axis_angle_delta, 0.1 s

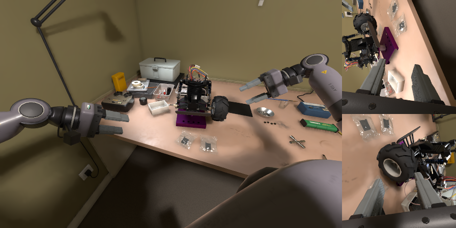R 413 -523 195, 47 63 -62, 51 37 77, 56. L 492 -18 161, 4 -85 -53, 9 53 -84, 48. Camera 137 -37 448, 71 -34 -61, -43 -90 0

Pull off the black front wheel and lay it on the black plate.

right position: 1.0 -1.1 -0.7; rotation: 0.75 -0.18 -0.64 9.3
left position: 0.3 -5.1 -1.1; rotation: -0.88 -0.09 0.46 8.6
